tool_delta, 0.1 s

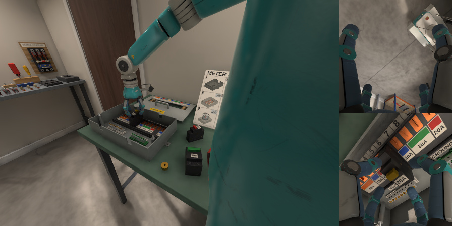R -172 274 498, -1 100 0, -49 -1 -87, 60, tips 0 -36 123, 36 0 123, 0 37 123, -36 0 123. L -470 -79 -70, 0 100 0, 50 0 87, 126, tips 0 73 123, 73 0 123, 0 -73 123, -73 0 123. Base. Head -60 30. Camera 368, 0 50 87, 100 0 0

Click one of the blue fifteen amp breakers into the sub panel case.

R500500477500500500499t500501500i501500500m500500500r500500500 L500500500500500500500 B500500500 E500500
